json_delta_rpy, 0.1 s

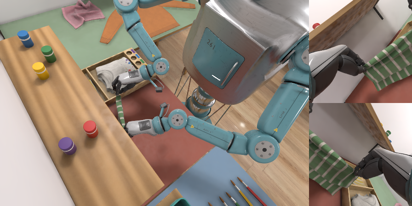R 487 -179 158, 42 -20 -88, 80 -37 47, 0, tips 15 38 125, 22 51 126, 4 51 125. L 577 15 157, 43 -19 -88, -80 37 -47, 0, tips 16 -39 125, 23 -51 126, 5 -49 124. Base. Camera 715 248 866, -39 -35 -85, -79 61 11

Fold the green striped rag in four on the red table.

{"right": {"position": {"x": -1.7, "y": 1.4, "z": 1.8}, "rotation": {"roll": 0.6, "pitch": 0.8, "yaw": 0.0}}, "left": {"position": {"x": -1.7, "y": 1.1, "z": 1.9}, "rotation": {"roll": 0.3, "pitch": 0.4, "yaw": 0.0}}}
